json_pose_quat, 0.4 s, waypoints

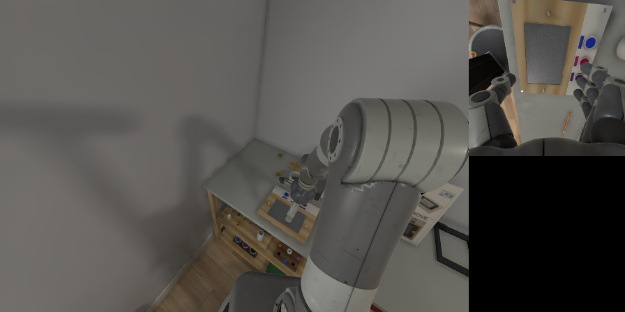R 459 -64 111, 2 -1 -100, 87 -49 2, 121, tips 0 -74 176, 30 71 178, 0 71 178, -30 71 178. Base. Camera 23 166 808, 73 9 -68, 12 -99 0
{"arm": {"position": [0.459, -0.064, 0.111], "rotation": [0.007, 0.863, 0.506, 0.006], "gripper": 0.121, "thumb": [0.000, -0.074, 0.176], "index": [0.030, 0.071, 0.178], "middle": [0.000, 0.071, 0.178], "ring": [-0.030, 0.071, 0.178]}, "base": [0.000, 0.000, 0.000]}

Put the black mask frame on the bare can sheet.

{"arm": {"position": [0.459, -0.064, 0.110], "gripper": 0.152, "thumb": [0.000, -0.090, 0.176], "index": [0.030, 0.123, 0.158], "middle": [0.000, 0.090, 0.178], "ring": [-0.030, 0.119, 0.161]}}
